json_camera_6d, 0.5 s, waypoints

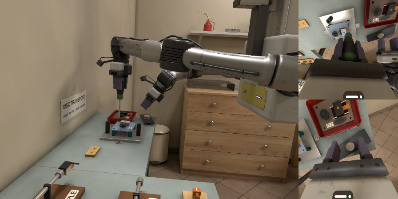R -16 26 1175, -59 75 30, 25 -18 95, 50. L -128 -59 987, -6 98 20, 46 -15 88, 29. Base. Camera 350, 5 -98 -20
{"right": {"position": [-0.016, 0.026, 1.175], "rotation": [-0.764, -0.641, 0.081, 0.255, -0.183, 0.950], "gripper": 0.050}, "left": {"position": [-0.128, -0.059, 0.987], "rotation": [-0.886, -0.143, 0.440, 0.459, -0.149, 0.876], "gripper": 0.029}, "base": [0.000, 0.000, 0.000]}

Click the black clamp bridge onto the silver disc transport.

{"right": {"position": [-0.019, 0.075, 1.184], "rotation": [-0.760, -0.645, 0.084, 0.259, -0.181, 0.949], "gripper": 0.010}, "left": {"position": [-0.127, -0.073, 0.984], "rotation": [-0.916, -0.136, 0.378, 0.397, -0.166, 0.903], "gripper": 0.000}, "base": [0.000, 0.000, 0.000]}
